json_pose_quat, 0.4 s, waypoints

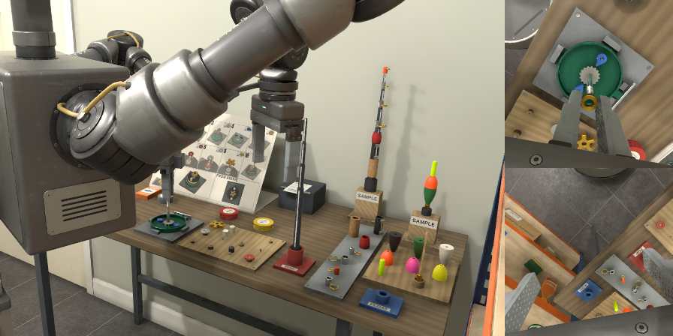R 355 -270 313, 0 0 -100, 26 97 0, 110. L 412 192 100, 0 0 -100, 76 65 0, 17. Camera -195 -827 561, 64 71 -31, 75 -66 4
{"right": {"position": [0.355, -0.270, 0.313], "rotation": [0.002, -0.131, -0.991, 0.002], "gripper": 0.110}, "left": {"position": [0.412, 0.192, 0.100], "rotation": [0.002, 0.415, 0.910, -0.001], "gripper": 0.017}}

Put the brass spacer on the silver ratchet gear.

{"right": {"position": [0.356, -0.270, 0.313]}, "left": {"position": [0.413, 0.192, 0.063], "rotation": [0.006, 0.415, 0.910, -0.004], "gripper": 0.000}}
